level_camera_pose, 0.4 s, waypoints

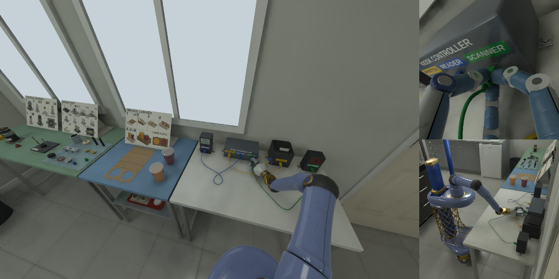R 306 733 696, -23 18 96, 43 90 -7, 5, tips 0 -7 145, 7 7 143, -9 10 145. Base. Camera 780, 0 62 79, 100 0 0
R576683424477518596543590493005t500500500i500500500m500500500 B500500500

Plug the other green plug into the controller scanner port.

R577683425477518596543590493000t500515491i492497496m516483487
